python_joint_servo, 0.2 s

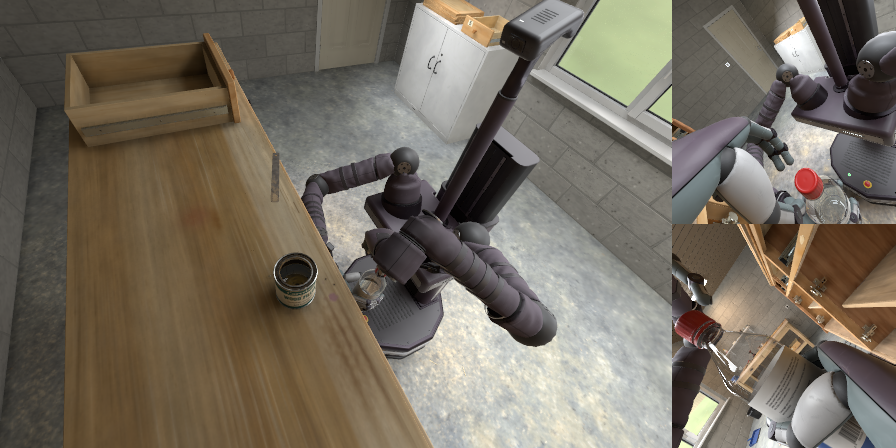R joints 35 105 86 107 -42 49 28, 385 200 108, -89 45 -3, 45 89 -2, 24, tips 16 25 137, 20 67 139, 5 59 139, -13 64 135, -28 80 120. L joints -118 -51 -64 102 -21 99 -57, 418 190 271, -2 -6 -100, 49 87 -6, 43, tips 15 -13 139, 24 -70 140, 6 -71 140, -9 -33 66, -22 -32 59. Torso joints 527. Camera 770 497 973, -34 -52 -79, -90 43 10
right.servo_j([0.610, 1.825, 1.507, 1.862, -0.737, 0.863, 0.486])
right.gripper.move(0.024)
right.move_thumb(0.016, 0.025, 0.137)
right.move_index(0.020, 0.067, 0.139)
right.move_middle(0.005, 0.059, 0.139)
right.move_ring(-0.013, 0.064, 0.135)
right.move_little(-0.028, 0.080, 0.120)
left.servo_j([-2.059, -0.897, -1.109, 1.776, -0.368, 1.724, -1.000])
left.gripper.move(0.043)
left.move_thumb(0.015, -0.013, 0.139)
left.move_index(0.024, -0.070, 0.140)
left.move_middle(0.006, -0.071, 0.140)
left.move_ring(-0.009, -0.033, 0.066)
left.move_little(-0.022, -0.032, 0.059)
torso.move(0.527)

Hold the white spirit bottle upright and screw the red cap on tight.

right.servo_j([0.612, 1.829, 1.509, 1.864, -0.739, 0.858, 0.480])
right.gripper.move(0.009)
right.move_thumb(0.018, 0.045, 0.132)
right.move_index(0.020, 0.049, 0.135)
right.move_middle(0.005, 0.058, 0.138)
right.move_ring(-0.013, 0.062, 0.135)
right.move_little(-0.027, 0.077, 0.120)
left.servo_j([-1.980, -0.843, -1.078, 1.800, -0.361, 1.632, -0.921])
left.gripper.move(0.065)
left.move_thumb(0.016, -0.002, 0.139)
left.move_index(0.023, -0.079, 0.141)
left.move_middle(0.006, -0.080, 0.141)
left.move_ring(-0.009, -0.033, 0.070)
left.move_little(-0.022, -0.032, 0.063)
